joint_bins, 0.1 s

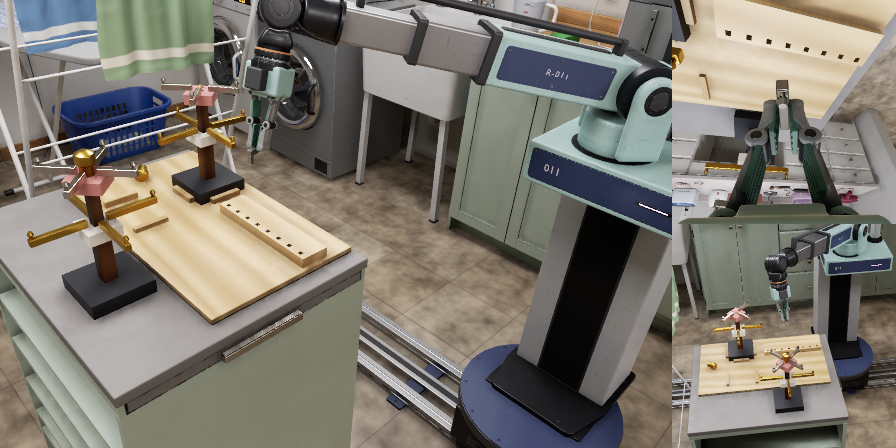R joints 38 101 110 108 14 -90 -52, 639 -395 193, 29 8 -95, -26 96 0, 9. Torso joints 654. Base. Camera 1222 390 635, -60 -60 -53, -72 69 4

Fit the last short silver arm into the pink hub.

135 131 138 138 132 119 109 0 128 128 128 128
